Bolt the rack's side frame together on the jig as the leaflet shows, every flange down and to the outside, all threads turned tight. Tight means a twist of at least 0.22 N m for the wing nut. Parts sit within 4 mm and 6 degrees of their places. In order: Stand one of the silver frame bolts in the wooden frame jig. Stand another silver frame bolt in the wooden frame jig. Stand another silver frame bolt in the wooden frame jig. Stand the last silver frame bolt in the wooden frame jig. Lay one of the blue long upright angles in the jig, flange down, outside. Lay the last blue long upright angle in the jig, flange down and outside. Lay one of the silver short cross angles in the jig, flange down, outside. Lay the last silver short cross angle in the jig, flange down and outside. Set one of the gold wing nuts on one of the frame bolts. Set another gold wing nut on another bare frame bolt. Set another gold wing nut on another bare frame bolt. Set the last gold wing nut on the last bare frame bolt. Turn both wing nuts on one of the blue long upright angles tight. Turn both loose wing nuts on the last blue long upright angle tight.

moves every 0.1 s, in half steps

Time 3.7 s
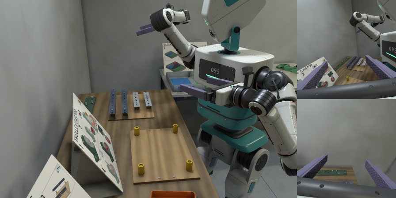C524 R481562638405529513513497599128e510538563 L538584479440507580580502560128e621641434

R501500504 L497500504
hold
hold
hold
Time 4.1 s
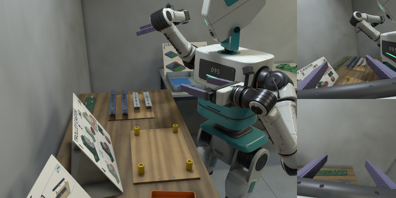C524 R482562638405529513513497599128e510538563 L538584479441507580580502559128e620641434

E500505
E500525
E500550
E500567
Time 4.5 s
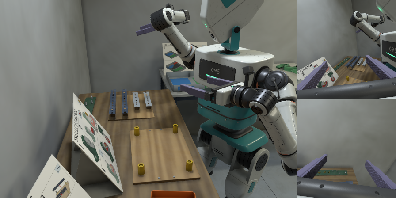C524 R482562638405529513513497599128e510538563 L538584479441507580580502559128e620641434

E500561
hold
hold
hold
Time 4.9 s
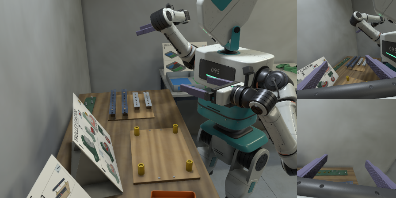C524 R482562638405529513513497599128e510538563 L538584479441507580580502559128e620641434

hold
hold
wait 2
R498492502507506491500e506512473 L492490473493482493460
R495484505517514482500e508528445 L484480445486462486460
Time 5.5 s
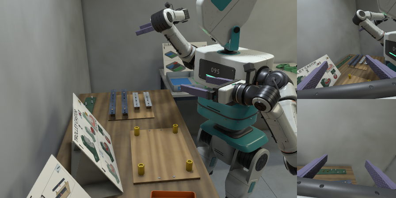C524 R481561639407533517516492598128e511538561 L536583476434512574575501567126e622639433

R493474507528524476500e492558430 L482478433482454483460
R487466508534530473500e467588434 L478482428483452481460
R479460505538532473500e451608448 L471488421485450478460
R476460500540532476460e454614459 L470496417487450476460
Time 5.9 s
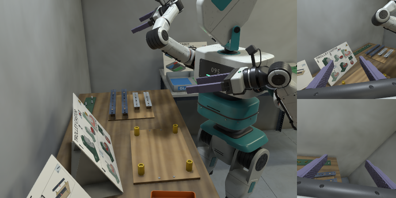C524 R478554640422541547532463587128e505556548 L531580459416532543546501589075e630622424

R472460496542532478460 L470504415490448474460
R469460491542532478460 L472512415492448474478
R465464489541534480500 L476520416494448473500
R464466484543534482500 L482526416498446473500
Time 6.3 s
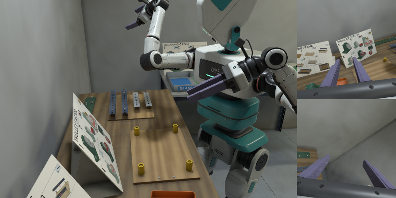C524 R471545638444533576543433561102e498580543 L526583441414551507509501600042e629607419

R462470482543534482460 L488532419500446474500
R463472480543532484460 L497538423502448472500
R461476480545532486460 L511544427504448472500
R459480478546532487480 L525550427508448473500
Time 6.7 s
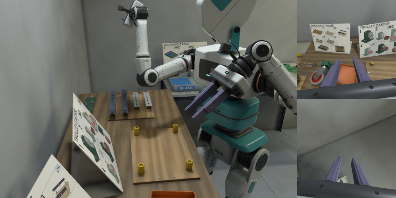C524 R463539633469509594544414523032e493602548 L526592424430568477470500595042e622600418

R457482475546530489500 L541558429510452475500
R457484473546528489500e482578564 L554566435509454477500e524492500
R459486474546528489500 L565572441513452478500e543484498
R459490474546528491500 L569570448515452480500e540484500
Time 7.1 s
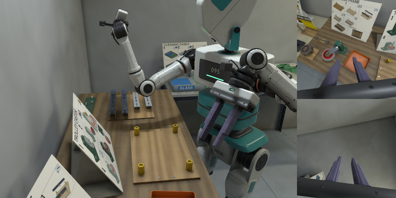C524 R453536627490477597537409482032e490619561 L539606410454581463438500578042e626598418

R458492471550526491500 L563564457515458482500
R456494469552526492500 L553556468512468486500
R456496469550524491500 L531532482507482493500
R458498471550522493500 L511510494
